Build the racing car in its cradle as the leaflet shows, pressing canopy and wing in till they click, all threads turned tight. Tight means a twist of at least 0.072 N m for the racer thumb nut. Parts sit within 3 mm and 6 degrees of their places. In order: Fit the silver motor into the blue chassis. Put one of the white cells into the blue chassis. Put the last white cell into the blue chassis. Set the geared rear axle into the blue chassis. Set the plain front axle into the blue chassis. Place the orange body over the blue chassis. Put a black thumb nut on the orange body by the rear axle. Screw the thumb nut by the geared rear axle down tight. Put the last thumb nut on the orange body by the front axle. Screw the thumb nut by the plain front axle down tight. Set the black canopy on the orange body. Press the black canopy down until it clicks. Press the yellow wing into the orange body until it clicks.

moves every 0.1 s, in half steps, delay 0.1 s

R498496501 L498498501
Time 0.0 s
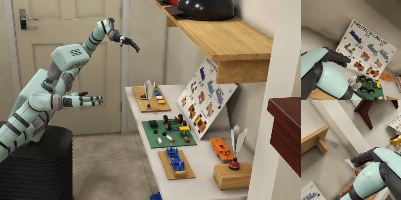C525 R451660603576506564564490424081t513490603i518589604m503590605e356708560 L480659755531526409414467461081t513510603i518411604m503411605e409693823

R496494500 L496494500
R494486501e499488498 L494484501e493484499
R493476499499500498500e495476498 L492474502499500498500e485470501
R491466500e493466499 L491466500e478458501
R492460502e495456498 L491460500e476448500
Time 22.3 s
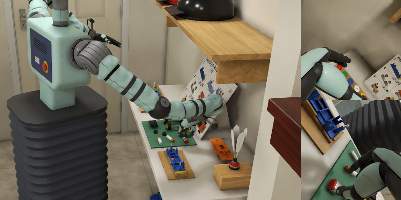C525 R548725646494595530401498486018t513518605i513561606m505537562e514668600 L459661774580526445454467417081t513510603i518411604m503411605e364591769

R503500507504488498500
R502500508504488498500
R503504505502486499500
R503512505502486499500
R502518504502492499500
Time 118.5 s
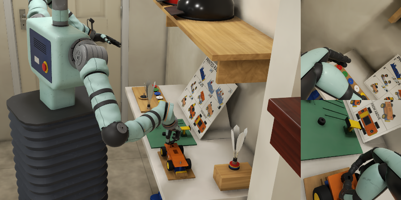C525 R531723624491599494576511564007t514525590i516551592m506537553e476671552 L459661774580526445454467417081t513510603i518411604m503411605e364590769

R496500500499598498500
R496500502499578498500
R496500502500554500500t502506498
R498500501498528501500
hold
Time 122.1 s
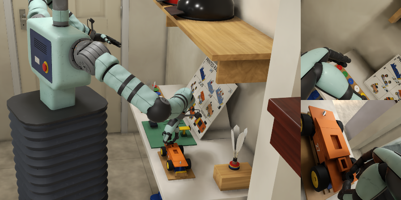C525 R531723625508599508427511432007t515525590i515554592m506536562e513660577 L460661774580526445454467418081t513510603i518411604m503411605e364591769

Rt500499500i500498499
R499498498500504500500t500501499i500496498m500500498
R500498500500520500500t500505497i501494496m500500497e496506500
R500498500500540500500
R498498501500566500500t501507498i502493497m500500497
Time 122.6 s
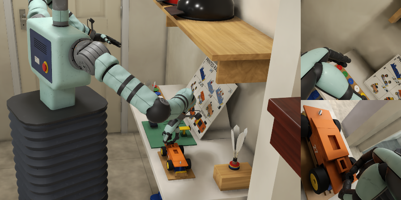C525 R531723625509599507420511441006t514525590i515552591m506536560e512660577 L460661774580526445454466418081t513510603i518411604m503411605e364591769

R498498501500588500500m500500497
R500498500501598502500i501493497
R499500498501604502500m500500497e470506461
R499500498500606500500
R499500498500606500500
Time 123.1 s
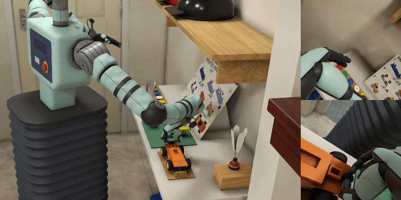C525 R531723625510600498403510523006t515525590i515552592m506536556e508660570 L459661774580526445454466418081t513510603i518411604m503411605e364591769

R500500500502606499500m500500498
R500500500502606499500e447506448
R499500498500606500500
R499500498500604500500m500501499
R499500498502604499500e445502459
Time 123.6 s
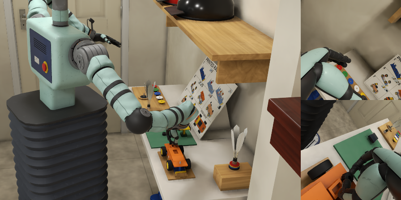C525 R531723625503599490468511594006t515525590i515552592m506536554e496660556 L459661774580526445454467418081t513510603i518411604m503411605e364591769

R499500498502606499500e443512467
R496500497500606500500e440528480
R495500498499606498500
R496500500499606498500e431570517
R497500499501606497500
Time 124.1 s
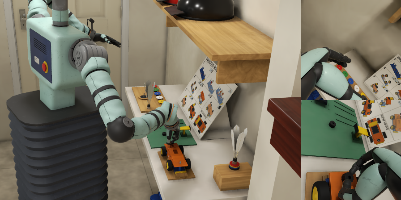C525 R531723625493599492562511577007t515525590i515552592m506537553e481665550 L459661774580526445454467417081t513510603i518411604m503411605e364591769

R497500499499604498500
R496500500499598498500e441586576
R496500502499578498500
R498500501497552499500
R498500501497526499500
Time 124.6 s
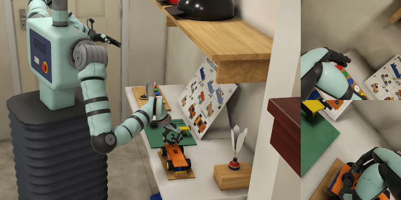C525 R531723624489599501599511504007t515526590i515553592m506537553e465686565 L459661774580526445454467417081t513510603i518411604m503411605e364591769

R498500501500510500500
R498500501500502500500
hold
Rt500504498i501494497
R498498501500494500500t500501499i500498499
R498498501500486500500t500499500i500501500
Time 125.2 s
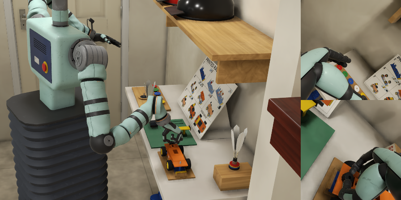C525 R531723624490599501599510496007t514526590i515553592m506537553e464689569 L459661774580526445454467417081t513510603i518411604m503411605e364591769

R500496500500470500500t500499500
R501492497500452500500t500497501i500502500
R501494497500424500500t500497501i500503500
R501496497500398500500t500498500m500499503
R502496499500388500500m500499506
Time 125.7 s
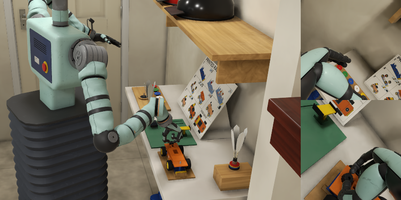C525 R531723625490599497593511534010t514523590i515555592m506537553e469680558 L459661774580526445454467418081t513510603i518411604m503411605e364591769

R500496500502386499500m500499506
R500496500503384501500m500500505e572424484
R502496499501384502500m500501504
R501496502503384501500e559478527
R499496503503384501500t500500501
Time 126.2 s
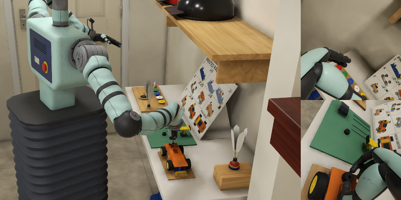C525 R531723624499599489514511598011t514522590i515556592m506536561e489659550 L459661774580526446455467417081t513510603i518411604m503411605e364591769

R496494502503384501500
R496494500500384500500
R496496502500384500500
R496496502498382501500
R496496500498382501500e543506559
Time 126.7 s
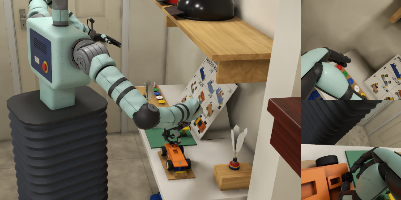C525 R531723625509599495419510558012t514522591i515556592m506537562e503658562 L460661774580526446455467417081t513510603i518411604m503411605e364590769

R497496499499384498500
R496498497499386498500
R496498497497390499500
R499500498497410499500
R500500500498438501500
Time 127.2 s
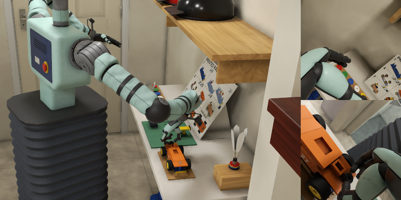C525 R531723625510599506411511457012t514522591i515556592m506537562e512659575 L460661774580526445454467417081t513510603i518411604m503411605e364591769

R500498500500468500500
R499498498500488500500
hold
hold
R497498499t500503500i500497500
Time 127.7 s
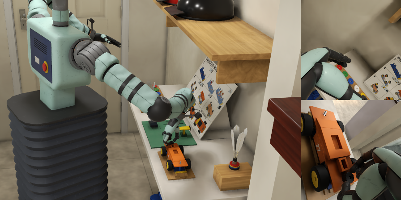C525 R531723625507599508427511432012t514522591i515556592m506537562e513659577 L459661774580526445454467417081t513510603i518411604m503411605e364591769

R497498499500502500500t500505500i500495500
Ri500495500
Rt500502500i500494500
Rt500500499i500498499
R499498498499504498500t501502498i501496497m500500498
R500498500500518500500t501506497i501494496m500500497e495506498
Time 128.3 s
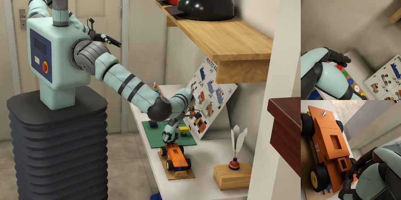C525 R531723625507599508427510433007t514525591i515552593m506537562e513659577 L459661774580526445454467418081t513510603i518411604m503411605e364591769

R500498500500538500500t501506497
R498498501500566500500t501507497i501493497m500500497
R500498500500588500500
R500498500500600500500m500500497
R500498500502604499500e470504459
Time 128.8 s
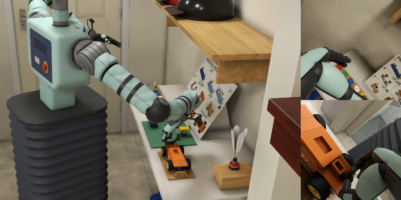C525 R531723625510599503404510474007t515525590i515552592m506537558e512659574 L460661774580526445454466418081t513510603i518411604m503411605e364591769

R499498498502606499500
R499498498500606500500m500500498
R500500500500606500500
R502500499502606499500
R501500497502606499500t500506498m500501498e447502448
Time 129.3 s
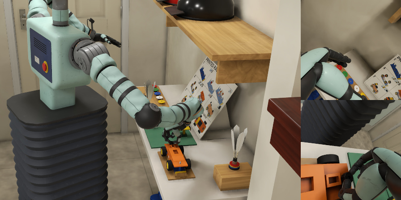C525 R531723625508599492426511567006t515526590i515552592m506537555e502659562 L459661774580526445454467418081t513510603i518411604m503411605e364590769

R498500496502606499500
R498500496502606499500e447500459
R499500498502606499500
R497500499502606499500e444524480
R496500500502606499500
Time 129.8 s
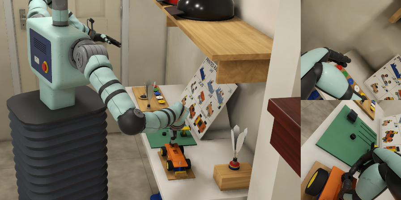C525 R532723625498599489517511598007t515526590i515552592m506538553e489659550 L459661774580526445454467418081t513510603i518411604m503411605e364590769

R497500499500606500500e430574515
R497500499500606500500
R497500499499604498500i502492496
R496500500499598498500
R496500500499578498500
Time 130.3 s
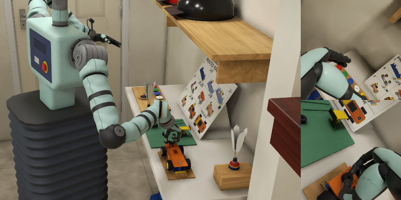C525 R531723624489599497592511539007t514525590i515552592m506538553e472677556 L459661774580526445454467417081t513510603i518411604m503411605e364590769

R496500502499554498500
R496500502497528499500
hold
hold
R498498501500494500500t501504499i500494497
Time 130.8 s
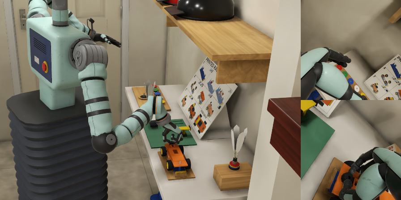C525 R531723624490599501599510496007t514526590i516552592m506538553e466687567 L459661774580526445454467417081t513510603i518411604m503411605e364590769

R498498501500488500500t500501500i500498499
R500496500500472500500t500499500i500501500
R501494497500450500500t500498500
R501494497500422500500t499497500i500502500
R500496500500400500500i500503500
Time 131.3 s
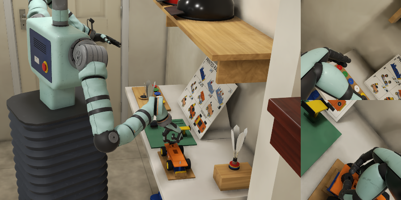C525 R531723624490599498598510518008t514525590i515553592m506538553e469682560 L459661774580526445454466418081t513510603i518411604m503411605e364590769

R500498500502388499500i500503500e564406443
R500498500503384501500e571410464
R500496500503384501500t501500500i500502499m500499504
R503494501503386501500i499501499m500498506e567448510
R503494501500386500500m500499506
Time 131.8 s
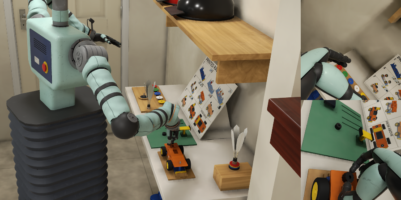C525 R531723624496599490535511593012t513522590i515556592m506538554e487659548 L459661774580526446455467417081t513510603i518411604m503411605e364591769

R498494501500384500500m499500505e553500541
R496496502501382502500m499500504
R496496502501384502500t500500501
R496494502501384502500
R496494502500382500500
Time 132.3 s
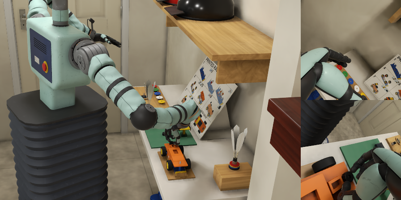C525 R531723625508599492434511574012t514522590i514557591m505536562e501658559 L460661774580526446455467417081t513510603i518411604m503411605e364590769

R496496500500382500500
R496496500498384501500
R497498499497386499500
R498500496499390498500e518508538
R497500499499410498500
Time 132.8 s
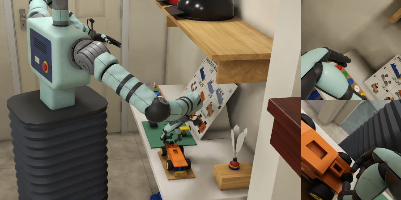C525 R531723625510599504404511476012t514522591i514557592m505536562e512658573 L460661774580526445455466417081t513510603i518411604m503411605e364590769

R497500499497438499500
R499498498498468501500
R499498498500488500500
hold
hold
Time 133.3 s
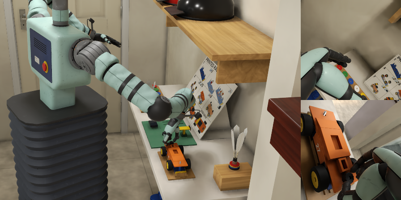C525 R531723625507599508427511432012t514522591i514557592m505536562e513659577 L459661774580526445454467418081t513510603i518411604m503411605e364590769

Rt500503500i500497500
R498498501500502500500t501505500i501495500
hold
Rt500501500i500495500
Rt500499499i500498499
R499498498500504500500t500503497i500495497m500500498
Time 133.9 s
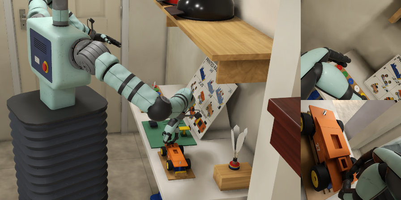C525 R531723625508599508427511433007t514525591i515553592m505536562e513659577 L459661774580526445454467418081t513510603i518411604m503411605e364590769

R499498498500520500500t501507496i502492496m501500497
R500498500500540500500t501508496
R500496500500568500500t501509497i501491496m500500497e491502486
R500498500500592500500i501491496
R500498500500602500500m500500497
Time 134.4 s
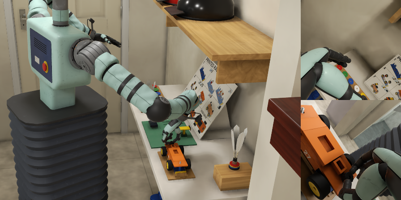C525 R531723625510599504406511467006t515526590i515553592m505536558e512659575 L460661774580526445454466418081t513510603i518411604m503411605e364590769

R500498500500606500500i502490495
R500498500502608499500
R499498498502608499500m500500497
R499500498501608502500e452504445
R499500498500608500500
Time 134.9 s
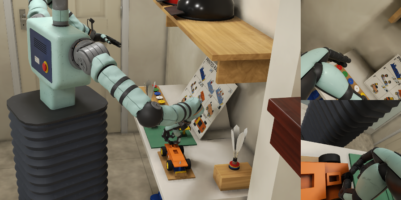C525 R531723625508599493423511562006t515526590i515552592m506536555e505658564 L460661774580526445454467418081t513510603i518411604m503411605e364590769

R499500498502610499500
R499500498502610499500m500501499
R499500498502608499500e450498459
R499500498502606499500
R497500499502604499500e443532483
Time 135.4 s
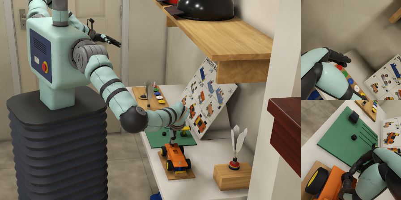C525 R532723625498599489514511598006t515526590i515552592m505537553e492657551 L459661774580526445454467418081t513510603i518411604m503411605e364591769

R496500500502598499500
R496500500502586499500
R497500499499572498500e449564522
R496500500499566498500
R496500502499564498500
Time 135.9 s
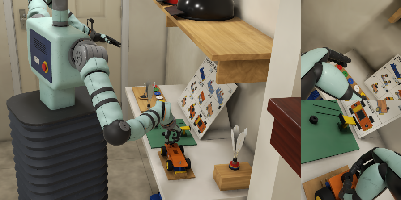C525 R531723624491599495582510557006t514526590i515552592m505537553e478669551 L459661774580526445454467417081t513510603i518411604m503411605e364591769

R498500501500564500500
R496500502500564500500
R496500502497556499500
R496500502497544499500
R498500501498526501500
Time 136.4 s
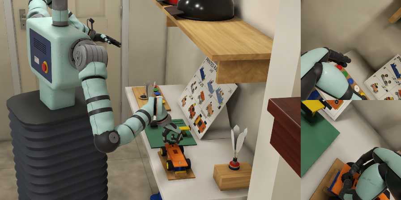C525 R531723624490599500599510504006t514526590i515552592m505537553e468684562 L459661774580526445454467417081t513510603i518411604m503411605e364590769

hold
hold
R498498501500494500500t501506498i501492496
R498498501500488500500t500502500i500497499
R500496500499472498500t500499500i500501500
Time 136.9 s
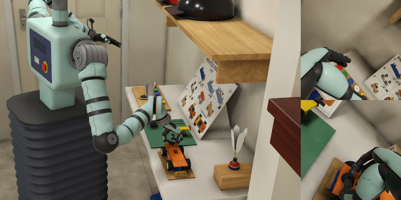C525 R531723624489599501599511499006t514526590i515552592m505537553e467686566 L459661774580526445454467417081t513510603i518411604m503411605e364591769

R499492498499450498500t500498500
R501494497500422500500t500497501i500502500
R502496499500400500500t500497500i500503500
R500498500500388500500t500499500
R500496500503384501500i500503500m500499503e577400466
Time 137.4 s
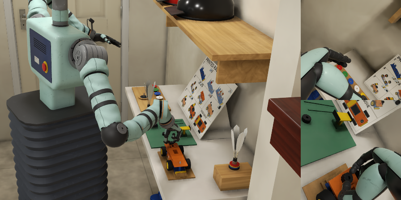C525 R531723624492599493578511561011t514523590i515555592m505537553e476672552 L459661774580526445454467418081t513510603i518411604m503411605e364591769

R502494499503386501500t500499500m500499506
R503494501503386501500t500499500m500499506e565450511
R500496500501386502500m500500505
R499494503501384502500m500501504
R497494504503382501500i500499499
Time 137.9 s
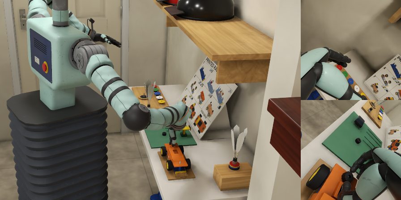C525 R531723624502599489482511598012t514522590i515557592m505536560e494655551 L460661774580526445455467417081t513510603i518411604m503411605e364591769

R496496502503382501500m500500502
R496496500500382500500
R496496500498382501500
R496496500497384499500
R497496499499384498500e533510555
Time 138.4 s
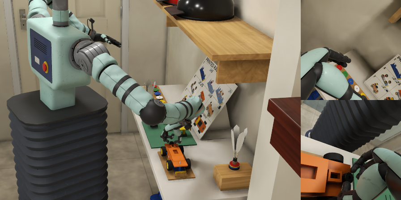C525 R531723625510599498405510528012t514522590i515557591m505536562e507657565 L460661774580526446455467417081t513510603i518411604m503411605e364591769

R499496498500384500500
R497498499498390501500
R497500499497412499500
R499500498499438498500
R499498498499466498500
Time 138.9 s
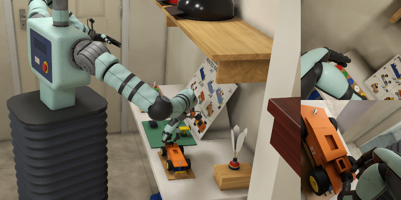C525 R531723625508599507421511440012t514522590i515557591m505536562e513658576 L460661774580526445454466418081t513510603i518411604m503411605e364591769

hold
hold
R500498500t501502500i500498500
R500500500t501504500i500495500
hold
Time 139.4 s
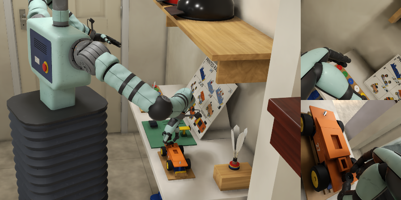C525 R531723625508599508427511432010t514523590i515556591m505536562e514658577 L460661774580526445454467417081t513510603i518411604m503411605e364591769

Rt500503500i500495500
Rt500498500i500499500
R497498499500504500500t500505498i501493497m500500499
R500498500500516500500t501512494i502488493m500500497
R500498500500532500500t502517492i504484490
R500498500500546500500t501514493i503485491m500500497
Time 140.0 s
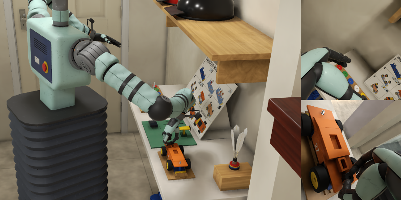C525 R531723625508599507423511437006t514525590i515553592m505536561e514658577 L459661774580526445454467418081t513510603i518411604m503411605e364591769

R498498501500556500500t501511495i503488493m500500497e490504489
R500498500500558500500t500507497i502491495
R499498498501558502500m500500497
R499498498502556499500
R500498500502554499500t502509496i501489494m500500497
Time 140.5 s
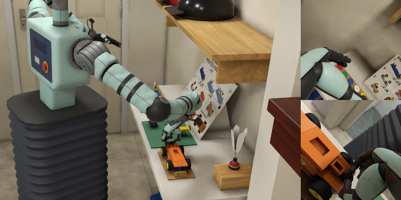C525 R531723625510599502402510482006t514526590i516553592m506536557e512658573 L459661774580526445454466418081t513510603i518411604m503411605e364591769

R498498501500548500500t502508497i501490495
R498498501500538500500i501491496m500501498
R500498500500522500500
Rt502510497i502490495m500501499
Rt502509497i502491495
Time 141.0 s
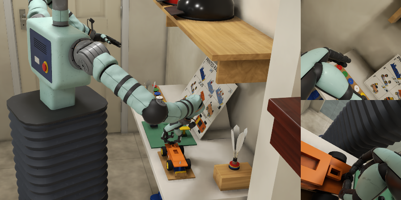C525 R531723625510599498403511520007t514525590i515552592m506537553e509657569 L459661774580526445454467417081t513510603i518411604m503411605e364591769

Rt502510496i502489494
R497500499500504500500
R499500498500518500500t502511495i502488493
R499500498500534500500t502513494i502487492
R499500498500548500500t503515493i502485491
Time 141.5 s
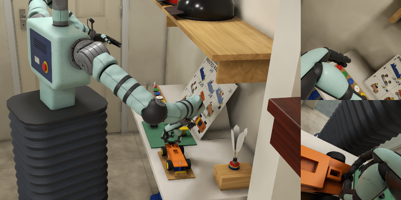C525 R531723625510599497405511530007t514525590i516552592m505538553e509657568 L459661774580526445454467418081t513510603i518411604m503411605e364591769

R500498500503558501500t504517492i503484490
R500500500502562499500t504518491i503483489
R498500501500560500500e470504470
R497500499500554500500
R499500498501544502500
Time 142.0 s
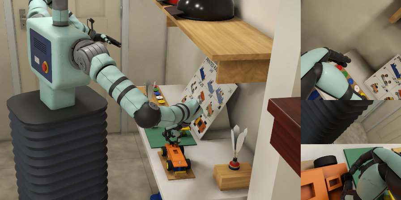C525 R532723625507599492433510574006t512525590i516551591m505538553e503657561 L459661774580526445454467418081t513510603i518411604m503411605e364590769

R498500496501526502500
hold
R497500499
Rt508518491i502484490
Rt506514494i501488493
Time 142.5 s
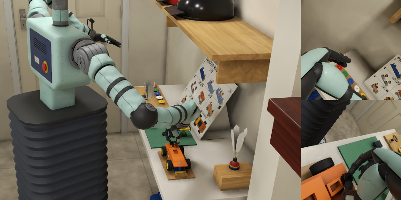C525 R532723625505600492446510583006t511526590i516551591m505538553e500657558 L460661774580526445454466418081t513510603i518411604m503411605e364590769

R496498497500496500500t502505498i500495498
R497498499500488500500t500499500i501500500
R499496498502472499500t500498500i501501500
R498494496501450497500t499498500i500503500
R496494497499422498500t499497500i500503500
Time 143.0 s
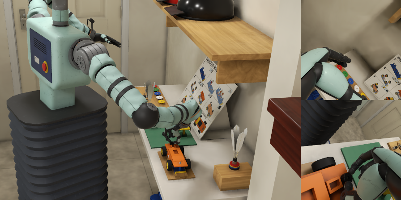C525 R531723625507600493433510574008t511524590i516552592m505538553e501657559 L459661774580526445454467417081t513510603i518411604m503411605e364590769

R497496499498400501500i500503500
R497496499500390500500t500499500
R497496499499386498500t502500500i499502500m500499504
R496498500499386498500t503500500m500498506
R496498497497390499500m500499506
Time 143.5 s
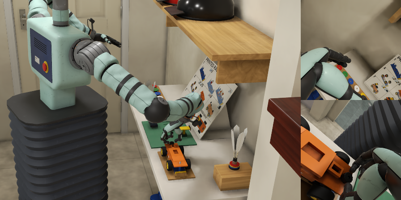C525 R531723625511599503402511486012t511522590i515556592m506537555e511657571 L460661774580526445455466417081t513510603i518411604m503411605e364590769

R496500497497412499500t502500500m500500505
R497500499500438500500m500501504e503510516
R499498498500468500500
hold
R499498498i499500500
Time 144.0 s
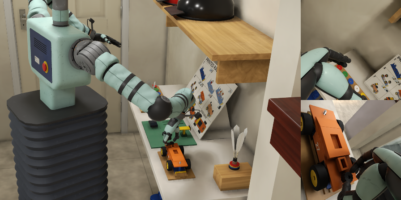C525 R531723625507599508427511432012t514522590i515556592m505537562e513658577 L459661774580526445454467418081t513510603i518411604m503411605e364591769

hold
Rt501502500i500497500
Rt501505500i501495500
R499500498i501495500
Ri500495500
R499498498t500500499i500497498
Rt501507497i502491495m500500498
R499498498500502500500t501514493i503486491m500500497
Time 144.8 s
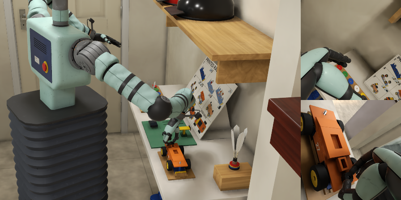C525 R531723625508599508427511433007t514525590i515552592m506537562e513658577 L459661774580526445454467418081t513510603i518411604m503411605e364591769

R500498500500518500500t502517492i504484490
R500498500500534500500t502518491i503483490m500500497
R499498498500548500500
R498498501500556500500i504482489m500500497
R498500501500560500500
